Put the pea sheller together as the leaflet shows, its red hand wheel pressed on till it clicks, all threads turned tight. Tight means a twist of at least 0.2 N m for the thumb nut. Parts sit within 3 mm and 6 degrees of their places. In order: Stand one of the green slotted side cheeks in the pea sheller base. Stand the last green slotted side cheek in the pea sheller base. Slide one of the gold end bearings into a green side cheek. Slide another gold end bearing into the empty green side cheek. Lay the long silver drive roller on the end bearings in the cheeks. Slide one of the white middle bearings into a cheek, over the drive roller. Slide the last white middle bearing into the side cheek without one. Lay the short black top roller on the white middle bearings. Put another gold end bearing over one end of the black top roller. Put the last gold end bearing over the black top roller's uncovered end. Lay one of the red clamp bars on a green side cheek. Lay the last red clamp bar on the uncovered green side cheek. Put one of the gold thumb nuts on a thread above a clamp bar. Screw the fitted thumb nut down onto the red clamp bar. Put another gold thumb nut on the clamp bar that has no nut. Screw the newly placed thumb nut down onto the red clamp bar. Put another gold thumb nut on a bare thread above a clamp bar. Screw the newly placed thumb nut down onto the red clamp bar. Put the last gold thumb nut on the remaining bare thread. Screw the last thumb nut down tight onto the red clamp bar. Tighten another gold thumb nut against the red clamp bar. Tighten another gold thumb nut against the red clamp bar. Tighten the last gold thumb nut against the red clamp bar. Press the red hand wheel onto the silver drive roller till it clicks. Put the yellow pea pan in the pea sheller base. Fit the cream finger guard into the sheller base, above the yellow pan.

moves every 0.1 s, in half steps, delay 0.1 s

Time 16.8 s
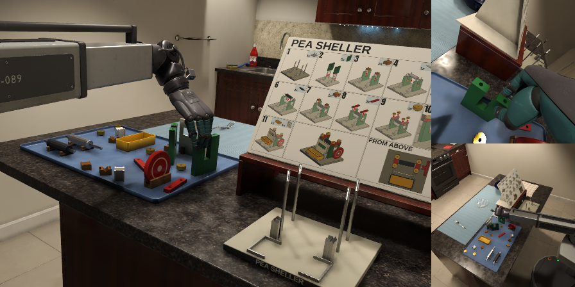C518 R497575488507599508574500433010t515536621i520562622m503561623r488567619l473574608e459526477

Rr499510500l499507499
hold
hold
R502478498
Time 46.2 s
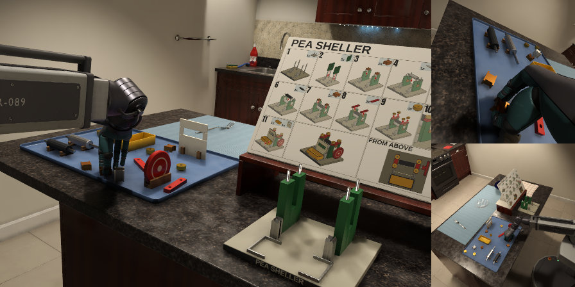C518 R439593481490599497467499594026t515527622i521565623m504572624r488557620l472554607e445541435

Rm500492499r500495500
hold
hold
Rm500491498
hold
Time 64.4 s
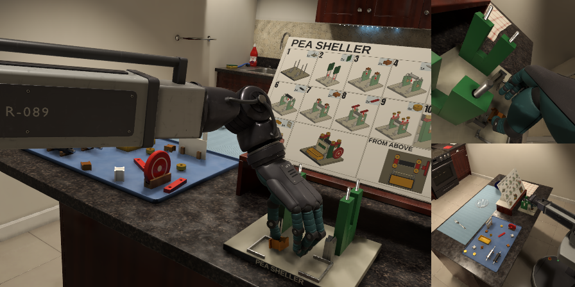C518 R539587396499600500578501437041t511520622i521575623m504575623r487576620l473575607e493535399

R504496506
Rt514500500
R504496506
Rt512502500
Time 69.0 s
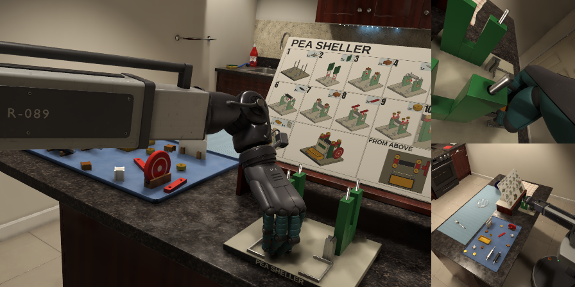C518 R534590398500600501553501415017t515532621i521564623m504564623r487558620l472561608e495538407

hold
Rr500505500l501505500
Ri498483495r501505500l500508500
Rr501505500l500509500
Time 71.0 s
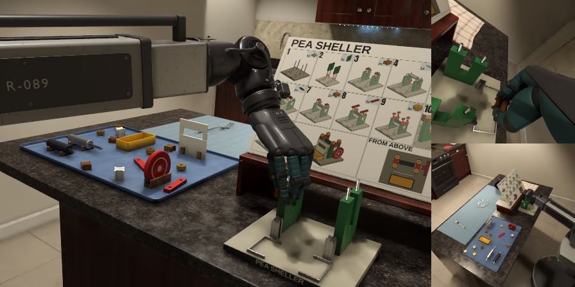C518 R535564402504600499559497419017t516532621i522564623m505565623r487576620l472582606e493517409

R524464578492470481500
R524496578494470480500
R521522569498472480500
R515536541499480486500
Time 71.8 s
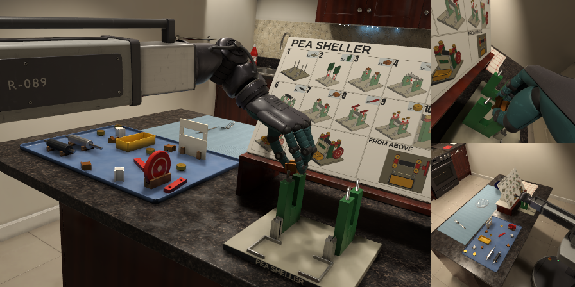C518 R541562422523597497577480440017t516532621i522564623m505565623r487576620l472582606e487521421

hold
R500502502498500496500
R500502502497500492500
R498502502497500490500
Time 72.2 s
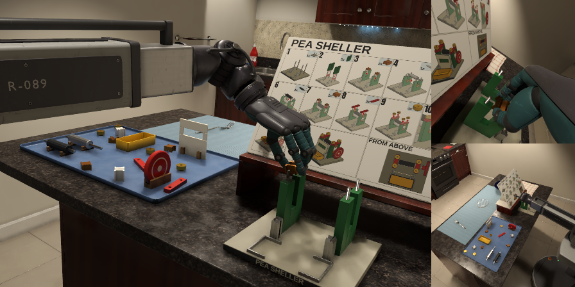C518 R541563422525597497577478440017t516532621i522564623m505565623r487576620l472582606e486522421

R498504502497500490500
R500506502
R502508502
R502506500
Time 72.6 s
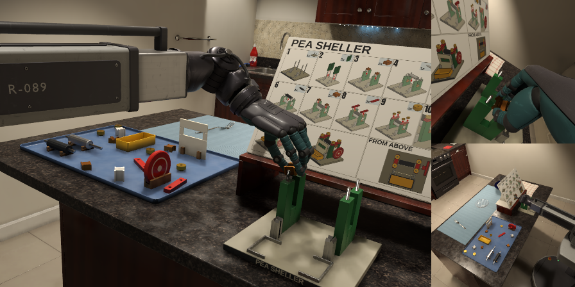C518 R541563422530595496576473440017t516532621i522564623m505565623r487576620l472582606e484524422

R502504500
R502504500
R502506500
R502506498
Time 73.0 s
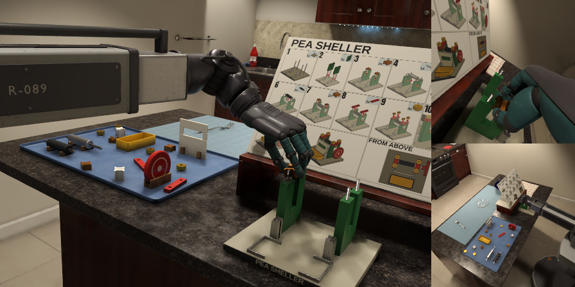C518 R541565422530595496576473440017t516532621i522564623m505565623r487576620l472582606e484525422

R504504496
R504502494
R504500494500500502500
R506502496501500514500
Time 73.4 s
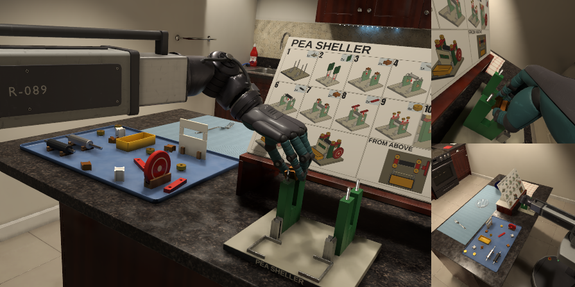C518 R541565421530595496576473440017t516532621i522564623m505565623r487576620l472582606e484526421

R508502497502500526500
R510504499504500532500
R510504499504500532500
R506506502502500520500
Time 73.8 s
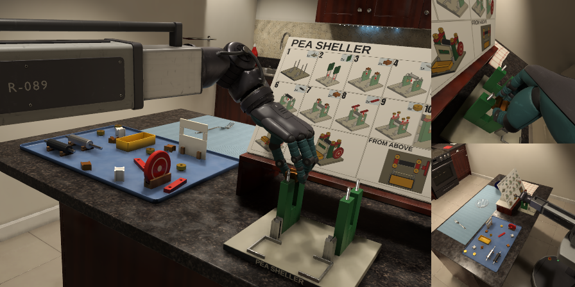C518 R542566421513599498579488440017t516532621i522564623m505565623r487576620l472582606e490522421

R504508502501500508500
hold
hold
hold
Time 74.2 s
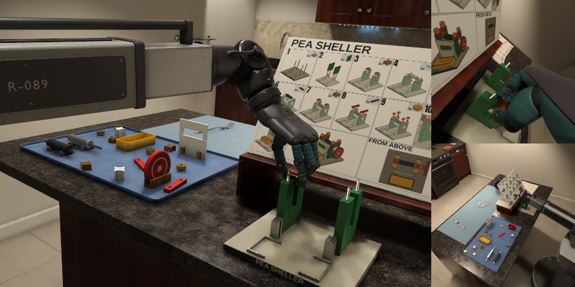C518 R542568421506600498580494440017t516532621i522564623m505565623r487576620l472582606e495521421

R500516502
R500532502
R502542500
R502544500
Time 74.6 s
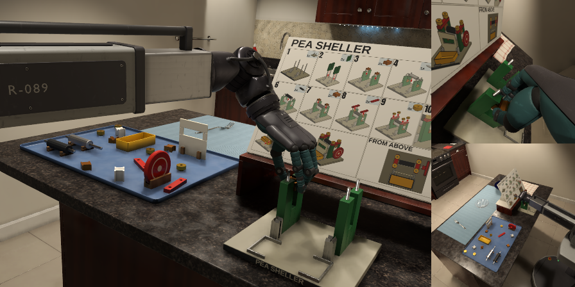C518 R542572421507600498580494440017t516532621i522564623m505565623r487576620l472582606e495523421

R502542500
R500536500
R502520500
R502508500
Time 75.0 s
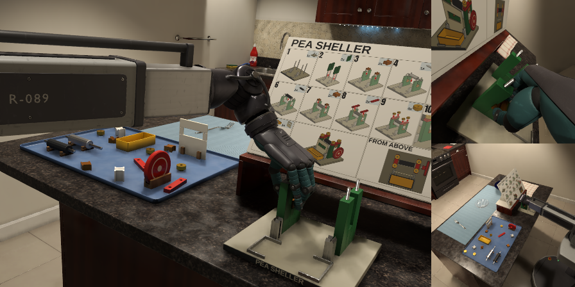C518 R542580421507600498580494440017t516532621i522564623m505565623r487576620l472582606e495531421

hold
hold
R500502502t501513495i499492498m500495498r500502500
Rt499500500i500499500m499500500r500501500
R502500500t500499500i500501500m500501500
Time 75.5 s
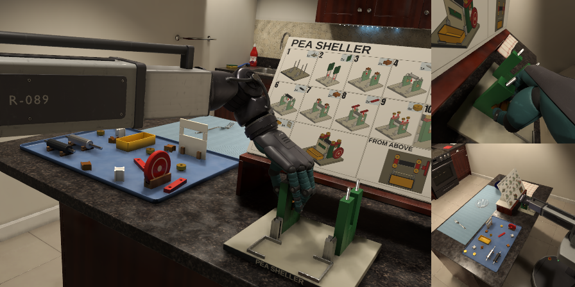C518 R542580421507600498580494440018t516532621i522565623m505565623r487576620l472582606e495532421

R502498500l500501500
Rt501500500i500501500m501501500r500501500l500502500
Rt500499500r500502500l500502499
Rt500495500i500505500m500505500r500505500l500505499
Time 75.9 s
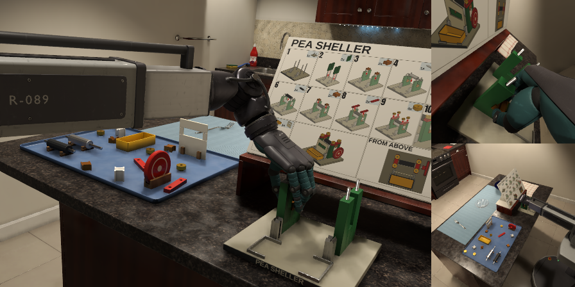C518 R542580421507600498580494440022t515530621i522567623m505567623r487577620l472583606e495531421

Rt500493500i500507499m499506499r500505500l500505498
Rt500494500i499505499r500503500
Rm499502500r500500499l500501500
R502496500t500498500r500499500
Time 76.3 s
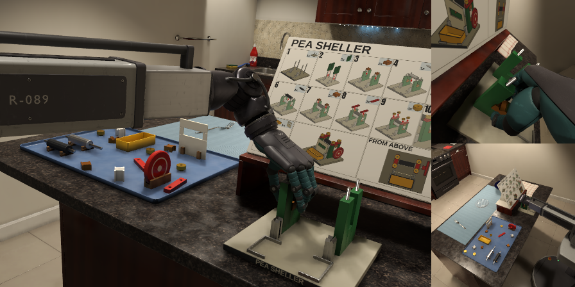C518 R542580421507600498580494440033t515524622i522573623m504572622r487582620l472588605e495531421

R502478500t500498500i500501500m500501500
R502458500m500501500l500499500
R502440500r500499500l500498501
R500428500500496500500r500498500
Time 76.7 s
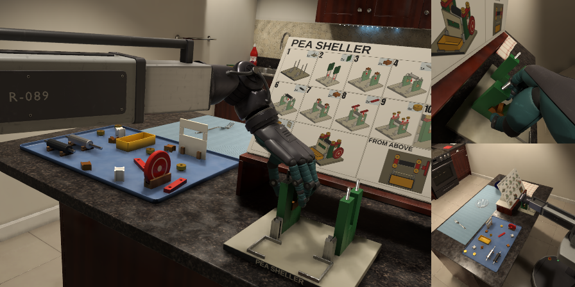C518 R542576422507600498580494440037t515522621i521573623m504574623r487581620l472588605e495528421

R493418509500488500500r500497500l500498501
R483414519498478502500r500497500l500498501
R469426539498468502500r500497500l500497501
R454444556498462502500r500497500
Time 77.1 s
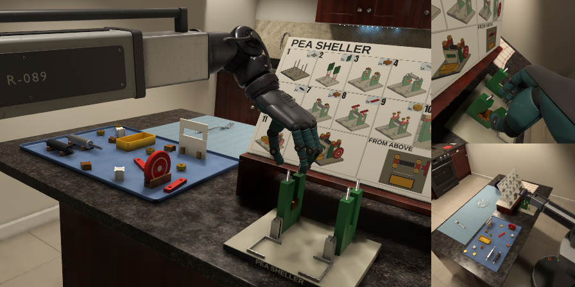C518 R540559423506600499584494447037t515522621i521574623m504574623r487578620l472585606e492514421

R441464569498460502500r500497500l500497501
R435476573498460502500
R430488580498460502500l500497501
R428494582500462502500
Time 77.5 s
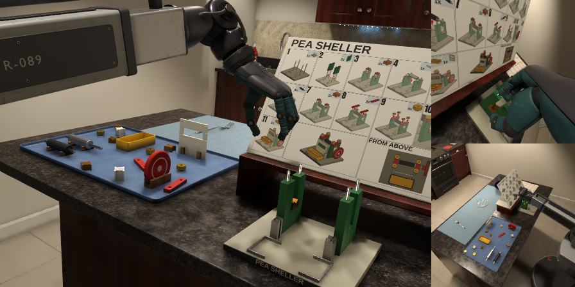C518 R529550436505600498596494472037t515522621i521574623m504574623r487575620l472582606e480506425

R426502584500462504500l500497501
R428508584498462504500
R426512586498464502500l500497500
R428514584498464502500l500498500
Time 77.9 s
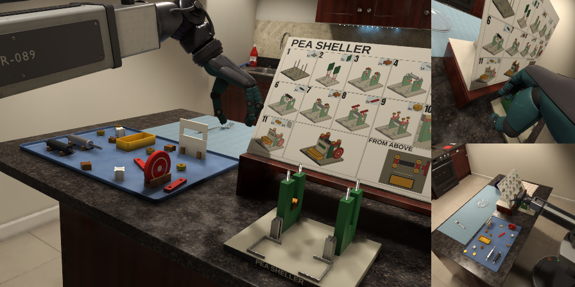C518 R513550454504600498600496499037t515522621i521574623m504574623r487575620l472579607e468506432

R426518584500464502500
R428520584500466502500
R428520582500466502500
R428522582498466502500
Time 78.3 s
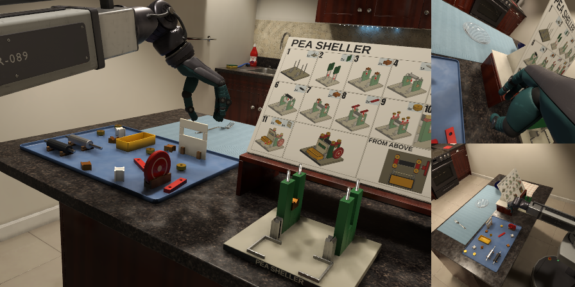C518 R497553471505600497597496524037t515522621i521574623m504574623r487575620l472576607e456508441

R428524582498466502500
R430526582500466502500
R430528582500466502500
R430528582498466502500
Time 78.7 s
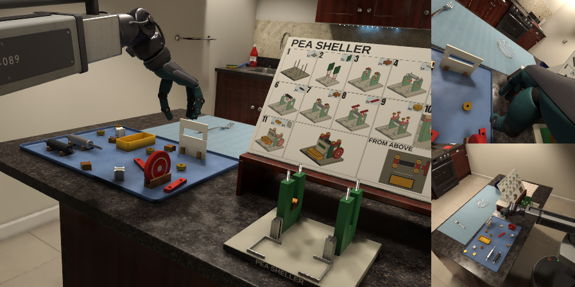C518 R482558488505600497588497547037t515522621i521574623m504574623r487575620l472576607e446512451

R428528582498466502500
R428530582500466500500
R430532580500466500500
R430534580500466502500
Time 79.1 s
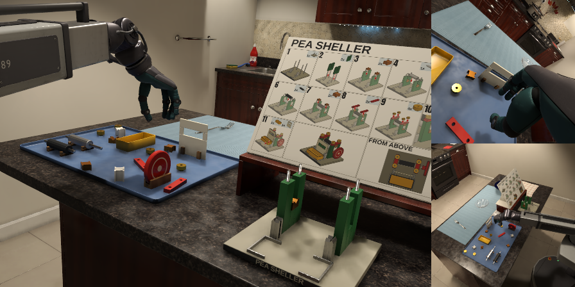C518 R466564506506600496574498567037t515522621i521574623m504574623r487575620l472576607e437516462

R430534582500464502500
R432536580500464500500
R432536580498464500500
R430538580498462500500
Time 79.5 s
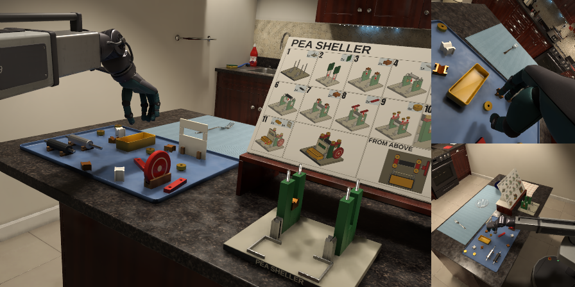C518 R451571522507600497555499584037t515522621i521574623m504574623r487575620l472576607e430522474

R432538578500462500500
R435538573500462500500
R443538567500462500500
R452536558500462500500
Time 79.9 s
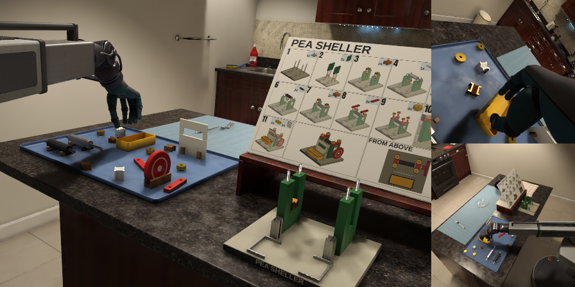C518 R437578538509600497530500595037t515522621i521574623m504574623r487575620l472576607e423528487

R467528539500466500500
R482522523500474500500
R495512508
R502504502502496502500
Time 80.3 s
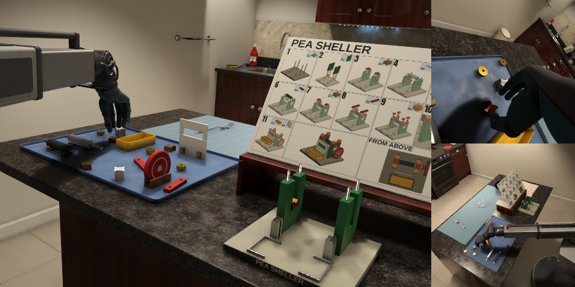C518 R429584547511599498506501600037t515522621i521574623m504574623r487575620l472576607e421533495

hold
hold
hold
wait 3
R504510498498500500500
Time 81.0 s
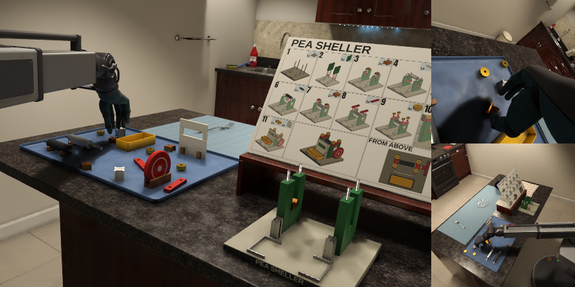C518 R428585548510599499505500600037t515522621i521574623m504574623r487575620l472576607e422534495

R506522496
R506530496
R504530498
R502528498
